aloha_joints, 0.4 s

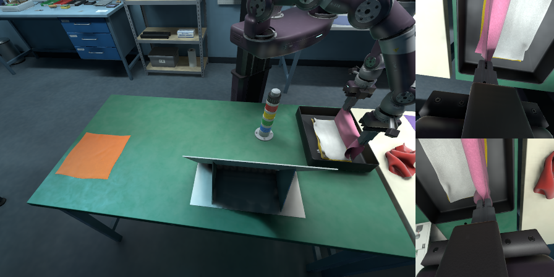R joints -19 71 15 55 0 38 -120, 545 -26 922, 1 0 -100, 66 76 1, 2. L joints -14 39 49 83 -2 9 -24, 392 108 920, 0 0 -100, -65 -76 -1, 2. Torso joints 886. Base. Camera 639 -771 1503, -57 31 -76, 52 85 -4
[-0.245, 0.676, 0.849, 1.452, -0.041, 0.160, -0.425, 0.02, -0.324, 1.240, 0.265, 0.964, -0.001, 0.662, -2.101, 0.02, 0.886, 0.000, 0.000, 0.000]

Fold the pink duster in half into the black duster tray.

[-0.323, 0.732, 0.880, 1.424, -0.047, 0.101, -0.341, 0.02, -0.293, 1.217, 0.330, 1.031, -0.004, 0.553, -2.132, 0.01, 0.886, 0.000, 0.000, 0.000]
